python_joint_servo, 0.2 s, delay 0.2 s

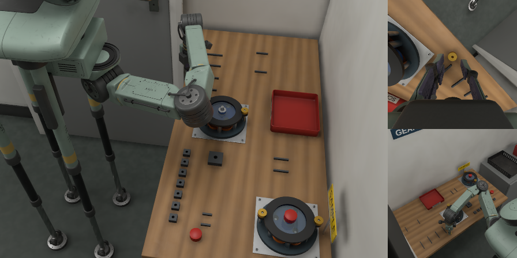R joints 30 102 -76 134 -72 92 61, 486 206 70, 0 -1 -100, -70 72 -1, 37. Torso joints 593. Base. Camera 666 -957 1140, -10 65 -76, 99 15 0
arm.servo_j([0.531, 1.773, -1.324, 2.333, -1.256, 1.614, 1.060])
arm.gripper.move(0.037)
torso.move(0.593)
base.move(0.000, 0.000, 0.000)

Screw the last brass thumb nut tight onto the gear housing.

arm.servo_j([0.536, 1.755, -1.365, 2.349, -1.297, 1.589, 1.065])
